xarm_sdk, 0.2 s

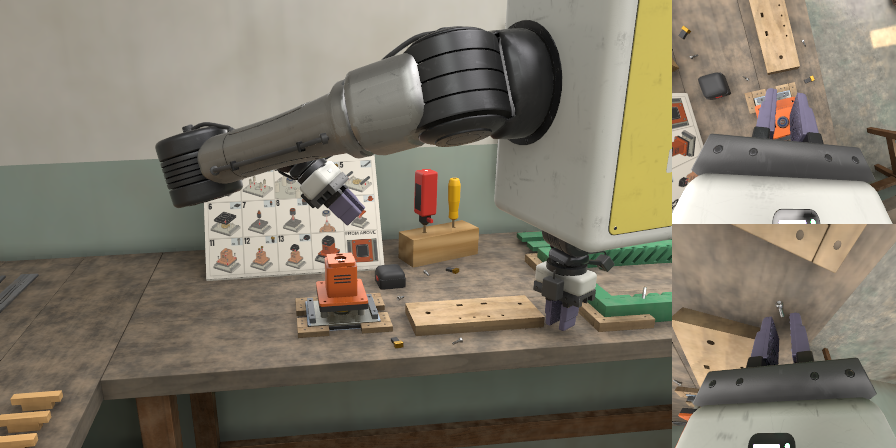R 291 -151 25, 0 0 -100, -95 -32 0, 18. L 491 191 219, -40 -59 -70, -83 56 0, 20. Base. Camera -525 550 564, 90 -29 -32, -31 -95 -2
right.set_servo_cartesian([291.2, -150.7, 25.4, -179.9, -0.1, -71.5])
right.set_gripper_position(160)
left.set_servo_cartesian([491.1, 190.6, 219.0, 179.9, -45.2, -124.4])
left.set_gripper_position(182)
base.move(0.0, 0.0, 0.0)

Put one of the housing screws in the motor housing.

right.set_servo_cartesian([291.2, -150.7, 15.4, -179.9, -0.1, -71.8])
left.set_servo_cartesian([491.3, 190.6, 218.9, 179.9, -45.2, -124.3])
base.move(-0.1, -0.1, 0.0)
